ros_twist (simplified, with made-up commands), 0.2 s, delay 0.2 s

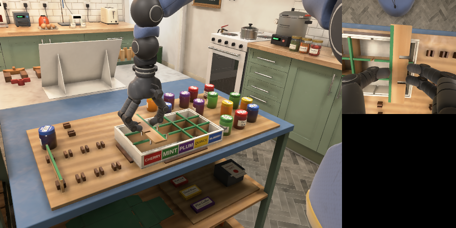R 469 -591 111, 1 -1 -100, 85 53 1, 36, tips 0 -31 159, 15 27 160, -15 27 160. Base. Camera 424 172 525, -5 -90 -43, -100 3 5

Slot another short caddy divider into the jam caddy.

twist: {linear: {x: -0.075, y: 0.054, z: -0.069}, angular: {x: 0.00, y: 0.00, z: -0.02}}
gripper: {position: 0.021}
thumb: {thumb_x: 0.000, thumb_y: 0.000, thumb_z: 0.000}
index: {index_x: 0.000, index_y: 0.000, index_z: 0.000}
middle: {middle_x: 0.000, middle_y: 0.000, middle_z: 0.000}
cmd_vel: {linear: {x: 0.000, y: 0.000}, angular: {z: 0.00}}
